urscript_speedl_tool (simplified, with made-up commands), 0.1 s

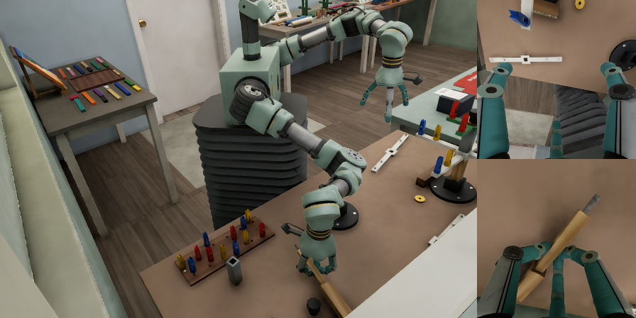R 130 786 614, -2 100 5, 89 0 45, 8, tips 0 -18 146, 3 7 143, -7 8 142. L 454 561 1091, 0 100 0, -23 0 -97, 142, tips 0 82 147, 71 -41 147, -71 -41 147. Base. Camera 829, -6 55 83, 99 10 0

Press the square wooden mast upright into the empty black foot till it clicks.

right: speedl(in_tool([0.126, 0.117, -0.131, -0.25, 0.93, 0.92]), a=5)
right: rq_move(209)
right: set_thumb([0.000, 0.000, 0.000])
right: set_index([0.000, 0.000, 0.000])
right: set_middle([0.000, 0.000, 0.000])
left: speedl(in_tool([0.000, 0.000, 0.000, 0.00, 0.00, 0.00]), a=5)
left: rq_move(0)
left: set_thumb([0.000, 0.000, 0.000])
left: set_index([0.000, 0.000, 0.000])
left: set_middle([0.000, 0.000, 0.000])
set_base([0.000, 0.000, 0.00])
